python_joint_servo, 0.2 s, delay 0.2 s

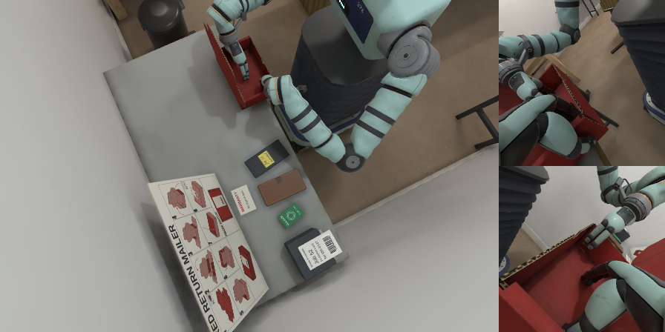R joints 39 21 -13 108 106 -123 -1, 450 -88 814, 1 3 -100, -1 100 3, 80, tips 13 -7 104, 18 85 105, 4 85 106. L joints 56 43 -45 118 102 -93 10, 405 53 828, 0 10 -99, 0 99 10, 17, tips 14 -29 104, 17 -58 104, 3 -59 104. Torso joints 176. Base. Camera 660 413 1772, -8 -16 -98, -90 44 0
right.servo_j([0.676, 0.374, -0.224, 1.888, 1.855, -2.147, -0.016])
right.gripper.move(0.080)
right.move_thumb(0.013, -0.007, 0.104)
right.move_index(0.018, 0.085, 0.105)
right.move_middle(0.004, 0.085, 0.106)
left.servo_j([0.982, 0.751, -0.784, 2.063, 1.772, -1.617, 0.181])
left.gripper.move(0.017)
left.move_thumb(0.014, -0.029, 0.104)
left.move_index(0.017, -0.058, 0.104)
left.move_middle(0.003, -0.059, 0.104)
torso.move(0.176)
base.move(0.000, 0.000, 0.000)

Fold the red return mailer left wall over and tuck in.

right.servo_j([0.674, 0.368, -0.240, 1.870, 1.832, -2.155, -0.019])
right.gripper.move(0.075)
right.move_thumb(0.015, -0.003, 0.104)
right.move_middle(0.003, 0.083, 0.108)
left.servo_j([0.988, 0.745, -0.785, 2.058, 1.774, -1.617, 0.184])
left.gripper.move(0.000)
left.move_thumb(0.017, -0.063, 0.085)
left.move_index(0.017, -0.039, 0.098)
left.move_middle(0.003, -0.049, 0.101)
